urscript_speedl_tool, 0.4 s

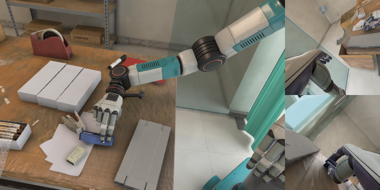R -66 506 404, -14 73 -67, -9 -68 -72, 22, tips 16 39 116, 25 75 123, 8 78 124, -8 29 64, -17 31 56. L 295 357 259, 0 100 0, 80 0 60, 93, tips 15 10 122, 21 -103 119, 4 -105 123, -13 -106 119, -28 -101 98. Camera 525, 5 64 77, 100 -8 0

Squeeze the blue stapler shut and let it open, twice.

speedl(in_tool([-0.003, 0.056, -0.023, 0.24, 0.02, 0.00]), a=5) # right
rq_move(227) # right
set_thumb([0.001, 0.011, -0.009]) # right
set_index([0.001, 0.008, 0.004]) # right
set_middle([-0.001, 0.008, 0.005]) # right
set_ring([0.000, 0.000, 0.000]) # right
set_little([0.000, 0.000, 0.000]) # right
speedl(in_tool([0.000, 0.000, 0.000, 0.00, 0.00, 0.00]), a=5) # left
rq_move(0) # left
set_thumb([0.000, 0.000, 0.000]) # left
set_index([0.000, 0.000, 0.000]) # left
set_middle([0.000, 0.000, 0.000]) # left
set_ring([0.000, 0.000, 0.000]) # left
set_little([0.000, 0.000, 0.000]) # left
